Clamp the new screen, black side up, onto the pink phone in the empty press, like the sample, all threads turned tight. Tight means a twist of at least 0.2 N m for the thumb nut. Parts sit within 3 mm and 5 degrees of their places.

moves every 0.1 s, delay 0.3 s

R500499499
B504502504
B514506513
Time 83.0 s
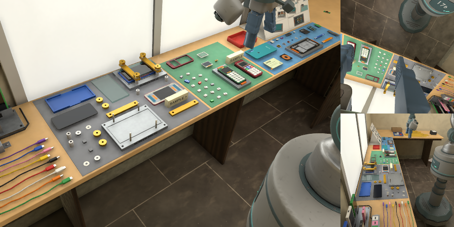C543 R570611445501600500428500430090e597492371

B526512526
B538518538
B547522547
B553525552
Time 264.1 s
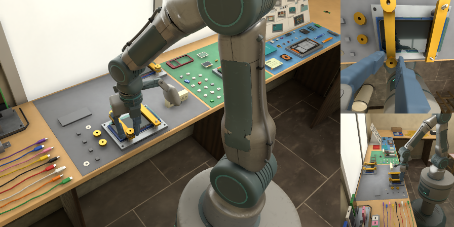C543 R486677414506600502590494543032e535545371

hold
R502498498500518500500
R502498496500536500500
R502498494500549500500
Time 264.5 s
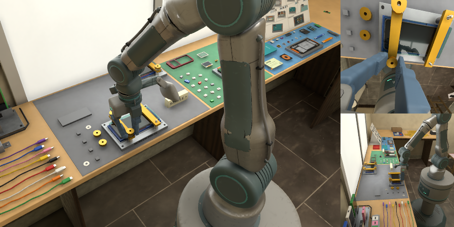C543 R486677414506600503587493550024e535545371

R501498493500556500500
R499498493500558500500
R498499493500558500500
R496499494500559500500
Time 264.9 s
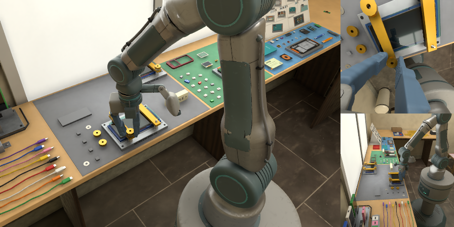C543 R486677412507600500600493495024e535545371

R495498495499559500500
R494498496499558500500
R494498498500558500500
R493498499500559500500
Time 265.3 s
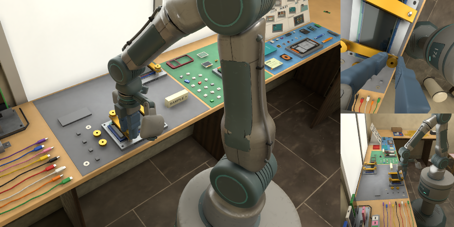C543 R485677410505600495559494420024e535545371

R493498501500559501500
R494498502500559501500
R494498503501558501500
R496498505501558501500
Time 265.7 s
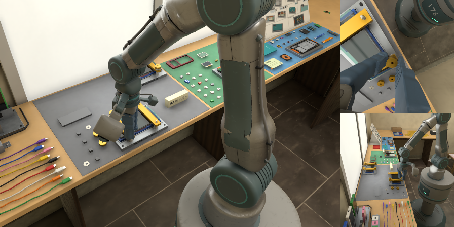C543 R482677409500600494475494403024e535545371

R497498506500559500500
R498498506500559500500
R499498507501558500500
R501498507501558500500
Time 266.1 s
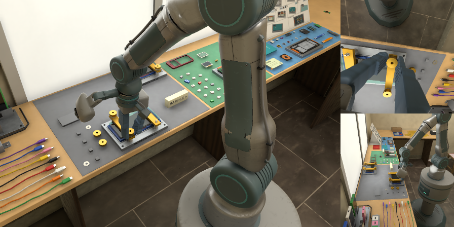C543 R480677411495600497410494458024e535545371

R503498506501559500500
R504498506501559500500
R505498505501559499500
R506498503501558499500
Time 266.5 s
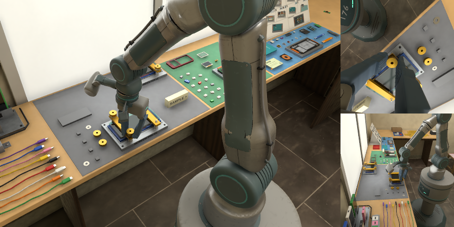C543 R480677413495600501410495543024e535545371

R507498502501557500500
R506498501501552500500
R505499500500542500510
R503499500500524499507
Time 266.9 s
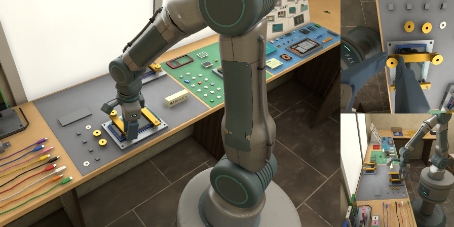C543 R482677415498600505466495594024e535545371

hold
hold
R501499499500497500500
R500498500500483500500
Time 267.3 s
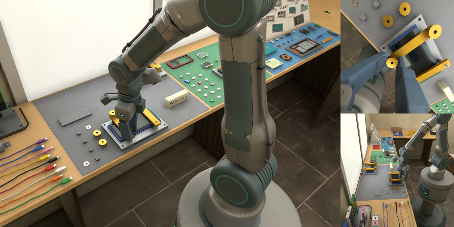C543 R483677415502600506527494596030e535545371

R497498502500466500500
R495499501500452500500
R494500498500445501500
R493499496500442501500
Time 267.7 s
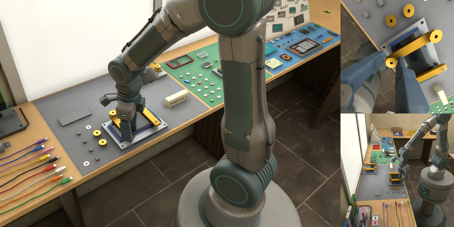C543 R483677416502600506516494598031e535545371

R494498495500441501500
R495499493500441501500
R497499492500441501500
R499499492500441500500
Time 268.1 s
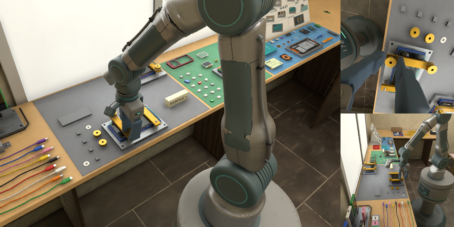C543 R480677415497600504433495574031e535545371

R500499491500441500500
R502499491499441501500
R504499492499442501500
R506499493500441500500
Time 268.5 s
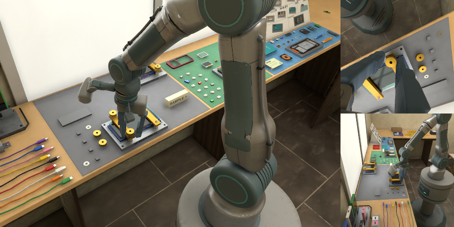C543 R479677412495600501400495506031e535545371

R506499494500441500500
R507499496500441500500
R508499497499441500500
R509499499500442500500
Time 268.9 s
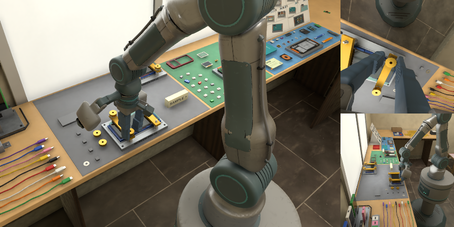C543 R481677409497600495441494419031e535545371

R509499501500442500500
R508499502500441499500
R507499504500441499500
R506499505500441500500
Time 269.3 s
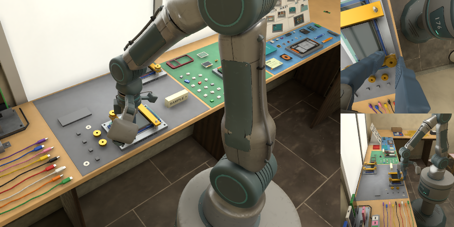C543 R484677408501600494525494403031e535545371

R505499507500441500500
R503499507501442500500
R501499507501443500500
R499498506500449500500
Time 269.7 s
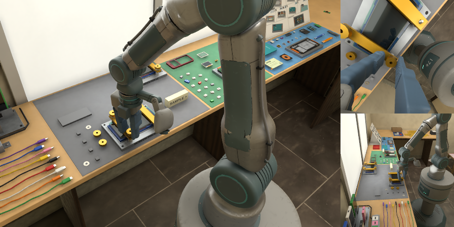C543 R486677410506600497591493459031e535545371

R498498504500458500484
R499499502501476500500
R500499500501492500500
hold
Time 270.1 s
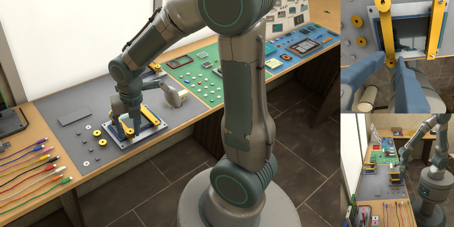C543 R486677413506600501595494529031e535545371

hold
hold
hold
hold
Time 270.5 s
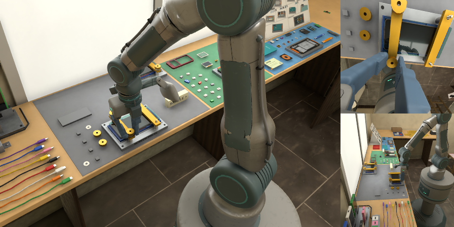C543 R485677414506600503587493549024e535545371

R502499498500517500500
R503499496500536500500
R502499494500549500500
R501499493500556500500
R500499493499559500500
R498499493499558500500
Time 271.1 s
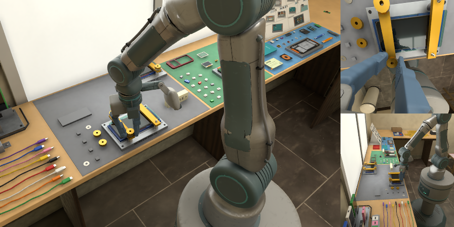C543 R486677413507600501598493517024e535545371

R497499494500558500500
R495499494500559500500
R494499495499559500500
R494499497499559501490
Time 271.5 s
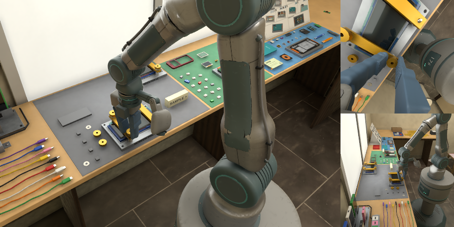C543 R485677410505600496576493435024e535545371

R493499498500559501500
R493499500500558500500
R493499501500558500500
R494499503500559501500
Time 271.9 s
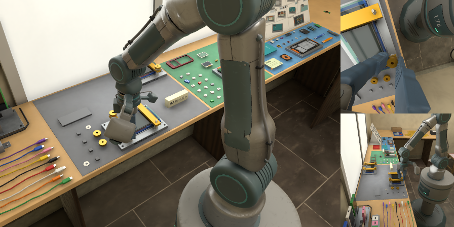C543 R483677409501600494497494400023e535545371

R495499504501559501500
R496499505501558501500
R497499506501558501500
R498499507501559501500
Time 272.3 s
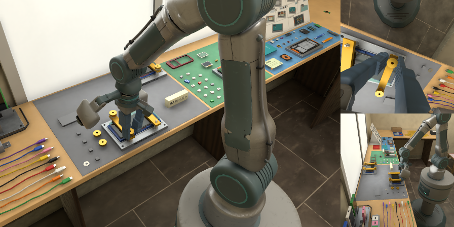C543 R481677410497600495428494431023e535545371

R500499507501559500500
R502499507501559500500
R503498506501559500500
R505498506501559500500
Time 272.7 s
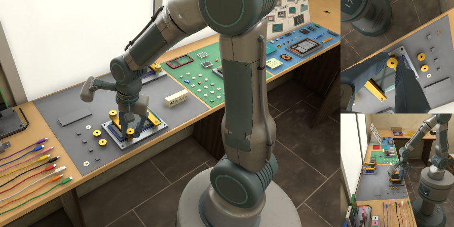C543 R480678413495600500403495523023e535545371

R506498504501558500500
R506498503501557499500
R506498502501551499500
R506498501501542500510
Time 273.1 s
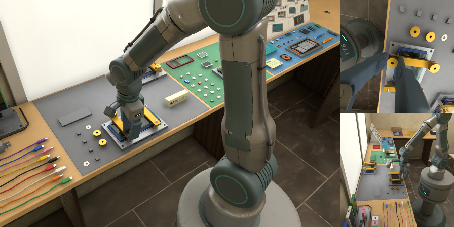C543 R481678415497600505456495590023e535545371

R504498501501525500509
hold
R501499500
R500499499500496500500
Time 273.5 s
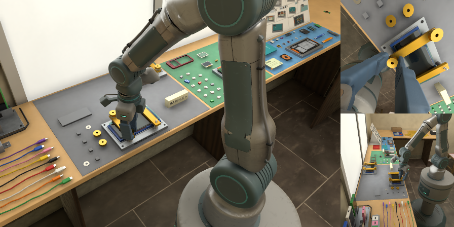C543 R483678415501600506519494598023e535545371

R499499501500482500500
R497499502500466500500
R494499501500453500500
R493499498500445500500
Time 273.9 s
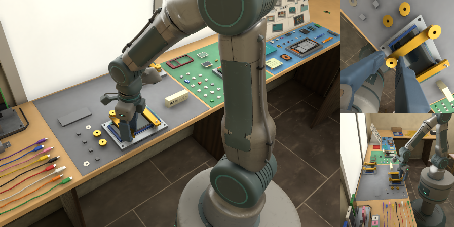C543 R483677416501600506522494597032e535545371

R493499496500442500500
R494499495500441501500
R495499493500441501500
R497499492500441501500
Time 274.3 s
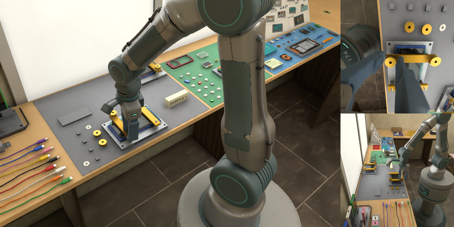C543 R481677416498600505451495587032e535545371

R498498491500441501500
R500498491500441500500
R502499491500441500500
R504500492499442500500
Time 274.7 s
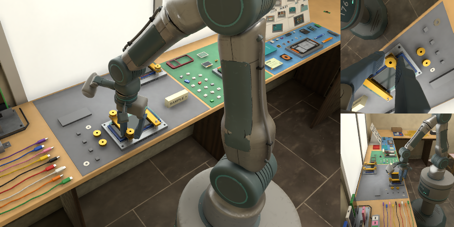C543 R479678413494600501402494517032e535545371

R506499493499442500500
R507499494499441500500
R508499496500441500500
R508499497500441500500
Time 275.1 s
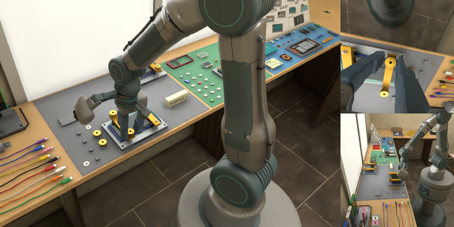C543 R480678409496600496424494435032e535545371

R509499499500441500500
R509499501500441500500
R508499502500442499500
R507499504500442499500
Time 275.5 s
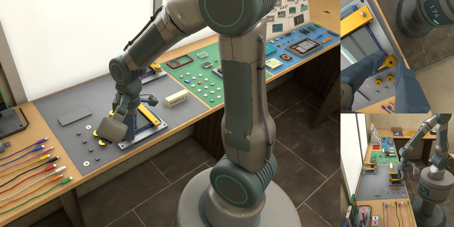C543 R482677408500600494492494401032e535545371

R506499506500441500500
R505499507500441500500
R503499507500441500500
R501499507501443500500
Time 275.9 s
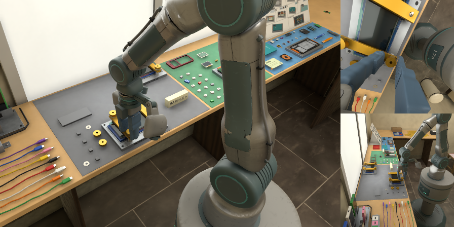C543 R486677410505600496579493439032e535545371

R499499506501449500500
R498498504501458500483
R498499502500476500500
R500499500500492500500
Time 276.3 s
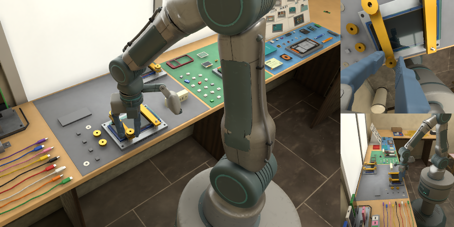C543 R487678413506600500599494511032e535545371

hold
hold
hold
hold
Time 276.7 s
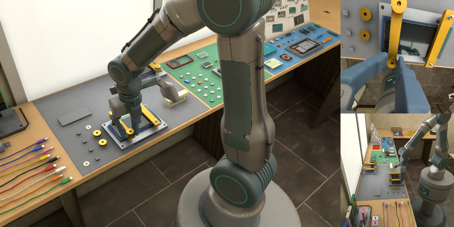C543 R485678414506600503587494550023e535545371

hold
R503498498500518500500
R504498496500536500500
R503498494500549500500
R502498493500556499500
R501498492500559499500
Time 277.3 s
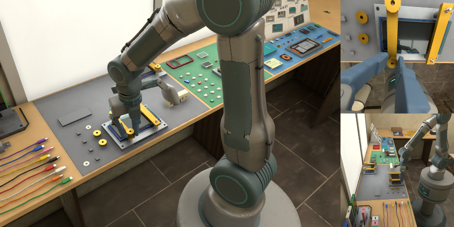C543 R485678414506600502591494541023e535545371

R499498492500560500500
R497498493499560500500
R496498494499560500500
R495498495499559500500
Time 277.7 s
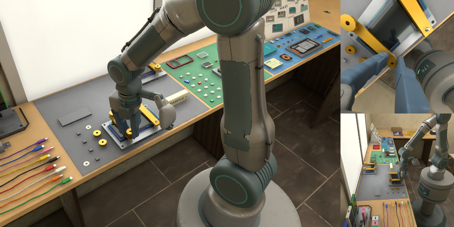C543 R486678411506600498589493454023e535545371

R494498496499559501500
R493498498500559501500
R493498499500559501500
R493498501500559501500
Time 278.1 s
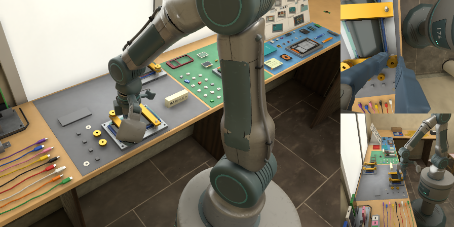C543 R484678409502600494520494402023e535545371

R493498503500559501500
R494498504500559501500
R495498505500559501500
R497498506500559500500
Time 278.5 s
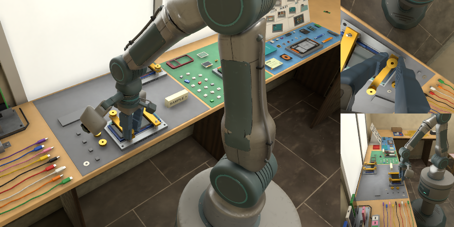C543 R481678409497600495436494423023e535545371

R498498507501559500500
R500498507501558500500
R501498507501558501500
R503498507501559500500
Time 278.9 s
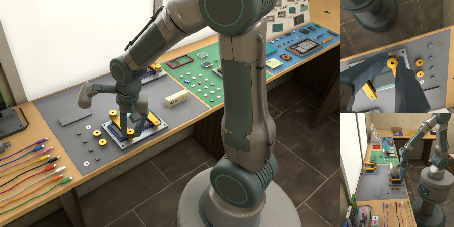C543 R480678412495600499400495501023e535545371

R505498506501559500500
R506498505501559500500
R507498504501558500500
R507498502501552499500
